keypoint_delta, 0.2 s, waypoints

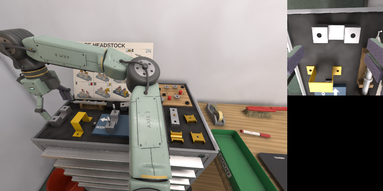R -352 316 333, 1 100 -1, 10 1 99, 104. Base. Camera 1347, 0 61 80, 100 0 0

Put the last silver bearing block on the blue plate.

R487509502498501497499500506 B500500500
